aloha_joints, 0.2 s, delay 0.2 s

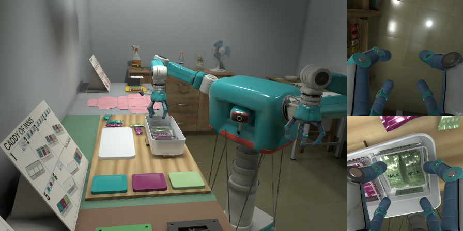R joints 100 79 -78 118 107 -86 -122, 415 -274 893, 1 1 -100, -100 -5 -1, 72, tips 0 -43 123, 42 0 123, 0 42 123, -42 0 123. L joints 96 110 -65 116 -63 104 -116, 335 443 990, 0 0 -100, -85 -52 0, 57, tips 0 35 123, 35 0 123, 0 -35 123, -35 0 123. Torso joints 285. Base. Camera 1209 865 1323, -59 -75 -30, -80 60 5
[1.668, 1.917, -1.128, 2.030, -1.094, 1.809, -2.021, 0.45, 0.000, 0.035, 0.123, 0.035, 0.000, 0.123, 0.000, -0.035, 0.123, -0.035, 0.000, 0.123, 1.738, 1.373, -1.365, 2.067, 1.871, -1.508, -2.132, 0.57, 0.000, -0.043, 0.123, 0.042, 0.000, 0.123, 0.000, 0.042, 0.123, -0.042, 0.000, 0.123, 0.285, 0.000, 0.000, 0.000]

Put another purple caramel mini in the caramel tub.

[1.671, 1.917, -1.125, 2.028, -1.092, 1.814, -2.022, 0.45, 0.000, 0.034, 0.123, 0.035, 0.000, 0.123, 0.000, -0.035, 0.124, -0.035, 0.000, 0.123, 1.769, 1.411, -1.434, 1.930, 1.880, -1.521, -1.654, 0.58, 0.000, -0.043, 0.123, 0.043, 0.000, 0.123, 0.000, 0.044, 0.123, -0.044, 0.000, 0.123, 0.284, 0.000, 0.000, 0.000]
